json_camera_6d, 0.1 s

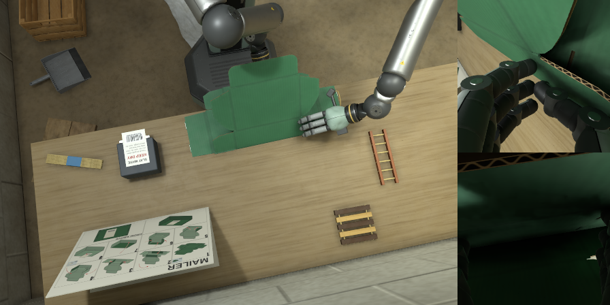R 146 -181 1184, 27 86 44, 96 -28 -5, 126, tips 0 -76 145, 23 72 147, 0 74 147, -23 74 147. L 258 -83 1139, -78 23 58, 57 -9 81, 0, tips 0 9 145, 23 -6 148, 0 -5 148, -23 -1 146. Base. Camera 2009, 0 -20 -98
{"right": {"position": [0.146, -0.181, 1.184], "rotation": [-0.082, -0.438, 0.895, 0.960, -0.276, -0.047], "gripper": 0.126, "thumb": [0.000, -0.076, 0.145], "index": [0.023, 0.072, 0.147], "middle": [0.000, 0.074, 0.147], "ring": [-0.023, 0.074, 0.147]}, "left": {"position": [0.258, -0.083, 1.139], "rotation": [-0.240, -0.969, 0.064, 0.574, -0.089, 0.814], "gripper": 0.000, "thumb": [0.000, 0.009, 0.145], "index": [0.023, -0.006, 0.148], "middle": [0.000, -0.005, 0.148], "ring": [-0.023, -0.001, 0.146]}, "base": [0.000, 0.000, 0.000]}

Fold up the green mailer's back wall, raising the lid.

{"right": {"position": [0.147, -0.177, 1.194], "rotation": [-0.073, -0.444, 0.893, 0.959, -0.278, -0.060], "gripper": 0.117, "thumb": [0.000, -0.071, 0.147], "index": [0.023, 0.083, 0.142], "middle": [0.000, 0.073, 0.146], "ring": [-0.023, 0.074, 0.147]}, "left": {"position": [0.259, -0.088, 1.144], "rotation": [-0.267, -0.960, 0.083, 0.635, -0.110, 0.765], "gripper": 0.000, "thumb": [0.000, 0.006, 0.144], "index": [0.023, -0.001, 0.146], "middle": [0.000, -0.001, 0.146], "ring": [-0.023, 0.000, 0.146]}, "base": [0.000, 0.000, 0.000]}
